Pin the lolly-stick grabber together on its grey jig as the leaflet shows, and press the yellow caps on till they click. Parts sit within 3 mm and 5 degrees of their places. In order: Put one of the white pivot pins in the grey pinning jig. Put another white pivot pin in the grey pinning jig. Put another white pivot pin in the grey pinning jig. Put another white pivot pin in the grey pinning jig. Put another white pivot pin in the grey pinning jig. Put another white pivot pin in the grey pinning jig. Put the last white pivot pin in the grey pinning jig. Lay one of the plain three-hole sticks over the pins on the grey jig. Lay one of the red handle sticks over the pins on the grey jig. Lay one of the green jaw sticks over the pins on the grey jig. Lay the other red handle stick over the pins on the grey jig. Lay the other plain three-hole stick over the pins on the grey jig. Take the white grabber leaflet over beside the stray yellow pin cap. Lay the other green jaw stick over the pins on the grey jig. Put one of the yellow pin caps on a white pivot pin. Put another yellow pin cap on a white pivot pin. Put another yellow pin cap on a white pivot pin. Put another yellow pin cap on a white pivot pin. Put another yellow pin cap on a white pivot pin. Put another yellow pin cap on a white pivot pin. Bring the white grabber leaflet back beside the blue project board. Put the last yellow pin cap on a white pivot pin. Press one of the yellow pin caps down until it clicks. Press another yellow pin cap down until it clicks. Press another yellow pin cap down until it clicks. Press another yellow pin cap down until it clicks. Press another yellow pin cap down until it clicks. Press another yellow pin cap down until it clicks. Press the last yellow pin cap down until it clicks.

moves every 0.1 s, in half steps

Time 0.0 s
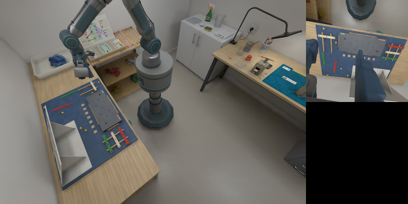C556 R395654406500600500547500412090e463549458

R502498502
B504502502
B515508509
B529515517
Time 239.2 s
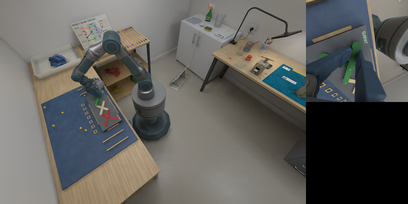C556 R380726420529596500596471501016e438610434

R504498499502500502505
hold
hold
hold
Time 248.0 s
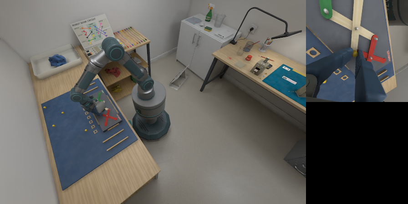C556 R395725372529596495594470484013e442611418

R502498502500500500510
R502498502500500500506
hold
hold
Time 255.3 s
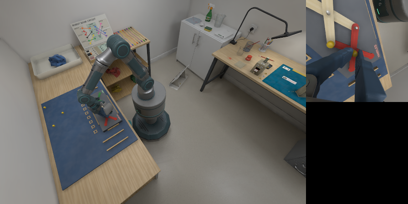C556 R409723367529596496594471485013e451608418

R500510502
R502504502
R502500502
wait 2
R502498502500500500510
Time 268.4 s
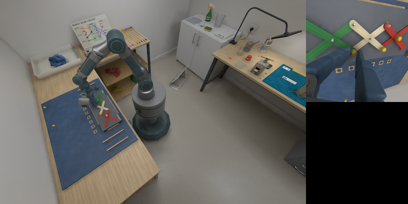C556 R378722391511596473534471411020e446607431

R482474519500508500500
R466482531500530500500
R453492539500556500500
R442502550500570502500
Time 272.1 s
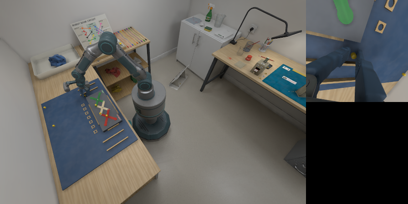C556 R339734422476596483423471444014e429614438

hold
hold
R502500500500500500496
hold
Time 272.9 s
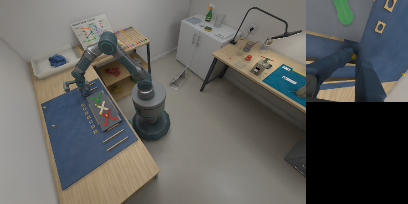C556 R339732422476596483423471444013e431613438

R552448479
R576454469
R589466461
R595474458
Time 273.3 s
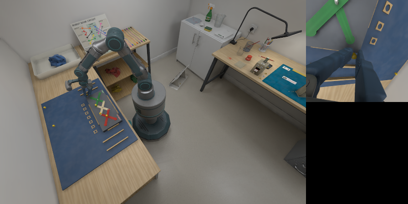C556 R352724416476595483423470444013e445607437

R593478461
R584482466
R572486470
R559492476
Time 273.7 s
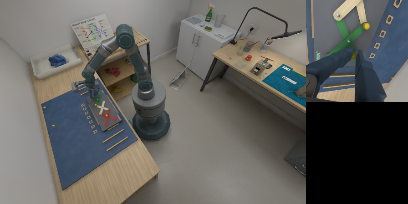C556 R369720409476596483423470444013e460603437

R546496481
R529502488
R515506494
hold
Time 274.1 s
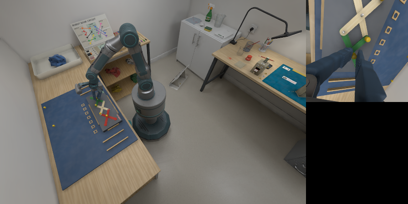C556 R376721406476596483423471444013e464602437

R504500499
hold
hold
hold
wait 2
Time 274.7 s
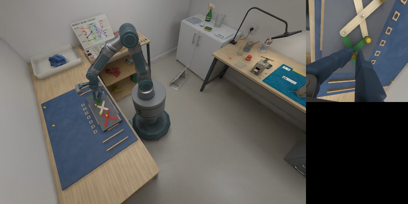C556 R376721406476596483423471444013e464602437

R502504502
R503512504
R502516502
R502514502
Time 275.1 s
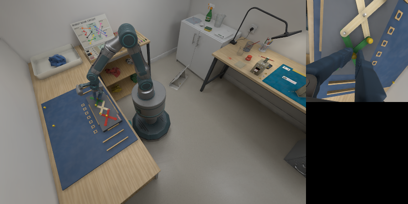C556 R376724406476596483423471444013e463602436

R502510500
R502506500
hold
hold
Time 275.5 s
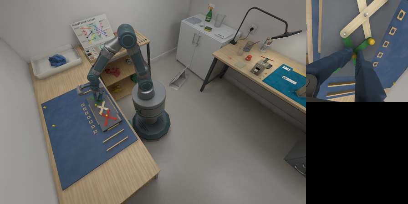C556 R376725406476596483423471444013e462603436

hold
R502498502500500500510
R502498502500500500506
hold
hold
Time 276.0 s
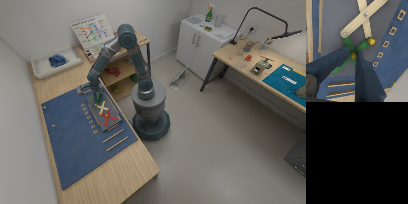C556 R376725406476596483423471444019e462603436

hold
hold
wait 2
R502486500
R500474498
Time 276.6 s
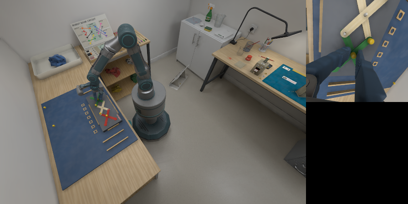C556 R376725406477596483423471444019e462602436

R491466491500502500500
R477470481500504500503
R453482464500514500500
R432494449500524500500
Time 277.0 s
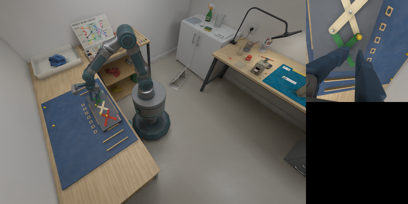C556 R369719401476596485419471449022e461603435

R417500439498528500500
R414502435498526502500
R414502437498526502500
R414504435500526502500
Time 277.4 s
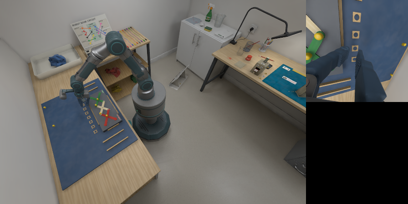C556 R353720390474596489411471463022e445608427

R414504435500526502500
R414504433498526502500
R414502435498526502500
R414502437498526502500
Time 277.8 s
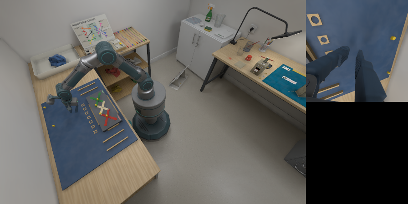C556 R333722375472596495406472483022e430617417

R414504435500526502500
R414504435500526502500
R416504437498526502500
R421504440498526502500
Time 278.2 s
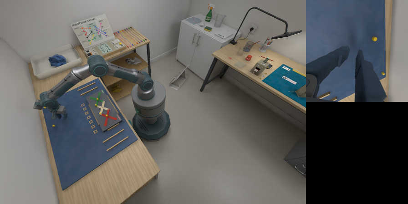C556 R315723362472596500404472501022e415631407

R430504447498524502500
R437504454500520502500
R451506465501516504500
R464508471500510502500
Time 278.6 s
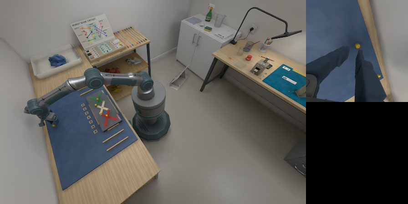C556 R303725353472596505405471514022e404649398

R479510483498506502500
R491508491
R498504498
hold
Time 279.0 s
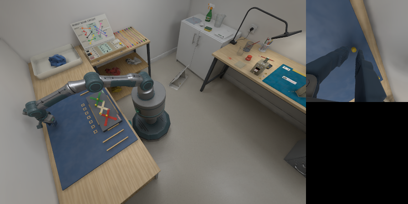C556 R300726351471596504406471516022e401656396

hold
hold
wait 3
R500506502
R498516502
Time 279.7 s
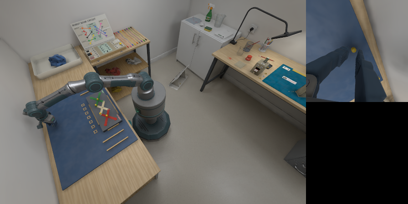C556 R300728351471596504406471516022e401656396

R499524504
R499524504
R500522502
R502518500
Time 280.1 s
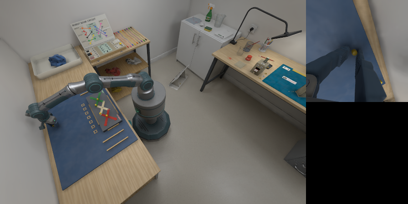C556 R299733352471596504406471516022e400658396

R504512499
R504506501
hold
R502506502
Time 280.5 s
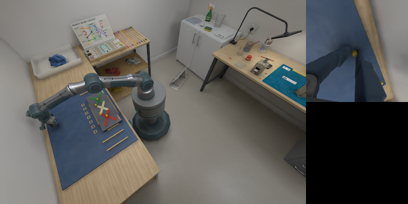C556 R299733352471596504406471516021e400658396

hold
hold
R502500502
R502496502500500500489
hold
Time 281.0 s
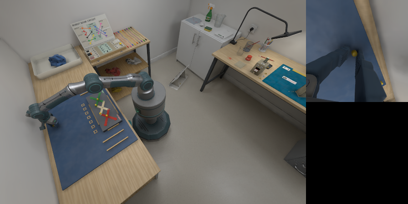C556 R299733352472596504405471516021e400659396

hold
hold
hold
R502496500500498502497
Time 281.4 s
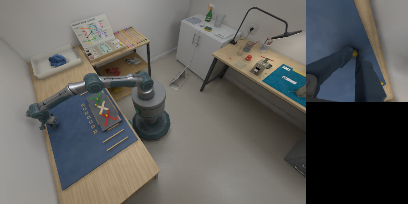C556 R299733352472596504406471516013e400658396

R502496500500498502497
R504496501500500500497
R504498501500502500497
R502498502500500500497
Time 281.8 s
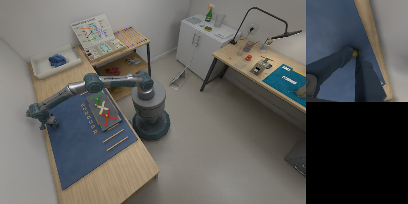C556 R299733352471596504406471516013e400658396

R504496501500500500497
R506488503500500500497
R513478504500500500497
R534472513500498500497
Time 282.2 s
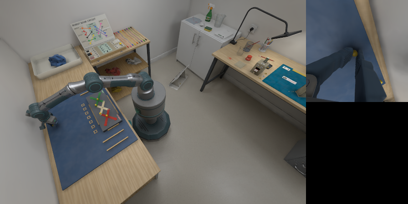C556 R300732352471596504406471515013e401656397

R560470524500498500497
R584474535500496500506
R597480541500496500500
R601486542500496498500
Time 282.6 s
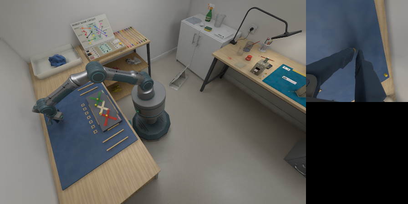C556 R315727358470595503406470513009e413636402

R601486542502496498500
R579490533
R543494518
hold
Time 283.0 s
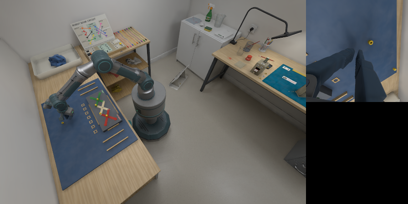C556 R330725364470595503405470511009e424624408

hold
hold
hold
R494496497499496496526
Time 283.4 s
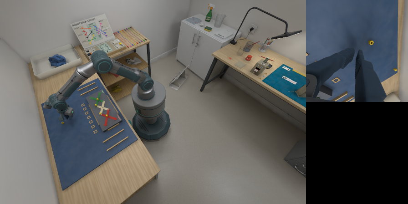C556 R330726364471596503405471511009e423625407

R482498490499492490500
R465498481499486480500
R454498474500480472500
R452500474500476468500
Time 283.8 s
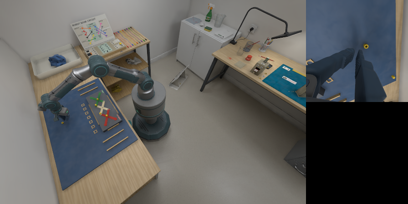C556 R324725361483599501401483502009e414634405

R460502477500478470500
R469502482501484478500
R476504485500490488500
R485506492
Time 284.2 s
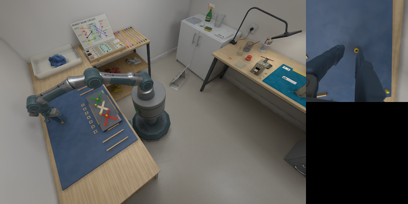C556 R316726357500600500400500490035e400653401

R494506497
R500502498
hold
hold
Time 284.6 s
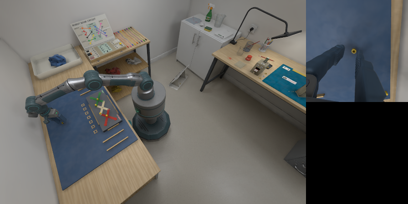C556 R315727356500600500401500490035e399656400

hold
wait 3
R504508501
R506516501
R508518501
